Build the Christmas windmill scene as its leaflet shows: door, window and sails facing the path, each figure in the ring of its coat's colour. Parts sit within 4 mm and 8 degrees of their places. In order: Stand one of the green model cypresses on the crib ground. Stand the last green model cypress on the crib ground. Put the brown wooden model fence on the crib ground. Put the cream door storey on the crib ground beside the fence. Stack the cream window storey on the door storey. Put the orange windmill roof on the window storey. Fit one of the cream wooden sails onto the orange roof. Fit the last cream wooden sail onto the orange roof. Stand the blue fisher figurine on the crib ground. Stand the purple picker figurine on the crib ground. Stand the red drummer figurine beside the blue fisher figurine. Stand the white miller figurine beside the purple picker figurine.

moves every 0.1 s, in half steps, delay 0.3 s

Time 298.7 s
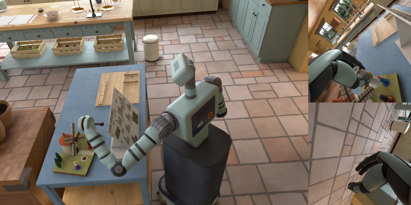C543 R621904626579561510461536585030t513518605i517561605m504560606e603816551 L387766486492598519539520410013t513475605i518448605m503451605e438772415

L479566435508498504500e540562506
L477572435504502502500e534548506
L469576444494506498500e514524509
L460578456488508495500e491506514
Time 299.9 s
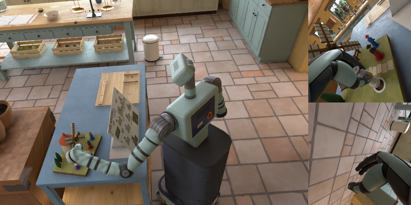C543 R621904626579561510461537585030t513518605i517561605m504560606e603816551 L368804464494598519534520408013t513475605i518448605m503451605e444789422

L506502498
L504508498
L504510498
L502510500
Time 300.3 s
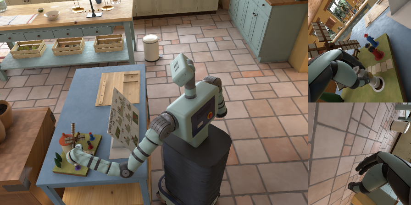C543 R621904626579561510461536585030t513518605i517561605m504560606e603816551 L368805464493598518534519408013t513475605i518448605m503451605e444790422

L502508500
L502504500
hold
hold
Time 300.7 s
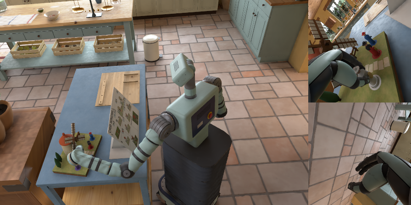C543 R621904626579561510461536585030t513518605i517561605m504560606e603816551 L369808463493598518534519408013t513475605i518448605m503451605e445791423

Lt501491497i500506498m500502499
Lt500497500i500502500m500501500
Lt500501500i500499500m500499500
Lt500501500i500498500m500498500
Lt500502500i500498500m500498500
